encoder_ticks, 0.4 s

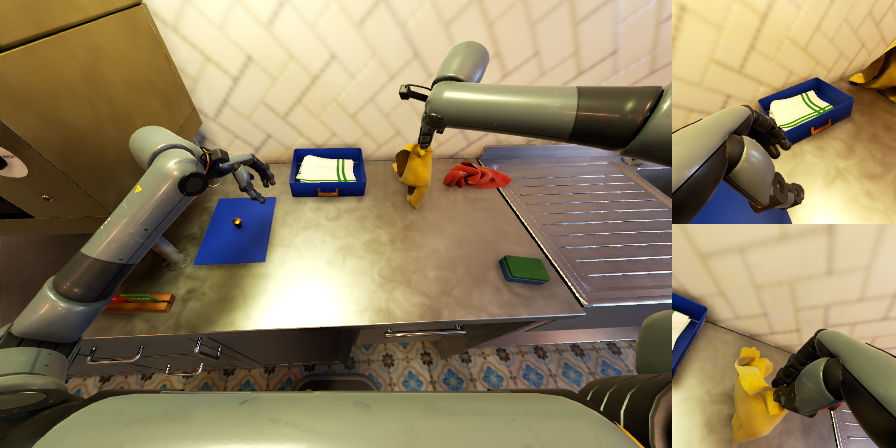R joints 93 70 -91 101 68 -67 78, 678 -239 1126, -3 -1 -100, 94 -33 -2, 0, tips 17 42 123, 24 55 126, 6 46 122, -14 43 56. L joints 16 52 -11 128 57 -74 47, 545 180 1078, -4 -42 -90, -99 10 0, 44, tips 17 -17 124, 26 -78 125, 6 -77 124, -13 -40 67. Torso joints 717. Base. Head 0 52. Camera 126 0 1466, 62 0 -78, 0 -100 0
3106,2845,1008,3202,2818,1282,2930,0,17,42,123,24,55,126,6,46,122,-14,43,56,2235,2642,1927,3499,2700,1211,2584,44,17,-17,124,26,-78,125,6,-77,124,-13,-40,67,717,0,0,2048,2047,2634

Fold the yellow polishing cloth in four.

3178,2877,1091,3231,2951,1225,2765,0,22,71,109,22,35,118,6,37,116,-13,42,57,2178,2622,1978,3511,2732,1245,2588,44,17,-16,124,27,-78,125,6,-77,124,-13,-40,66,717,0,0,2048,2047,2634
